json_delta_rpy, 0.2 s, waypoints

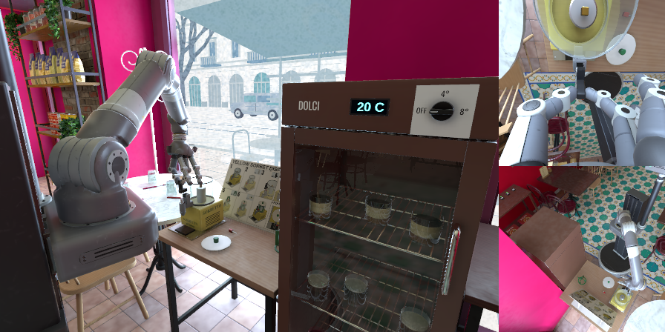R 461 468 259, -14 -17 -98, 25 -96 13, 9, tips 0 -19 175, 30 95 176, 0 14 177, -30 102 174. Base. Camera -32 -650 639, 60 76 -26, 78 -62 -1

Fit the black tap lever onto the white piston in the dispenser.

{"arm": {"position": {"x": 0.0, "y": 1.4, "z": -5.7}, "rotation": {"roll": -1.4, "pitch": -1.0, "yaw": 0.0}, "grip": 0.00, "thumb": {"thumb_x": 0.0, "thumb_y": 20.6, "thumb_z": -9.4}, "index": {"index_x": 0.0, "index_y": -0.4, "index_z": 0.2}, "middle": {"middle_x": 0.0, "middle_y": -32.3, "middle_z": -17.8}, "ring": {"ring_x": 0.0, "ring_y": 5.8, "ring_z": -4.5}}}
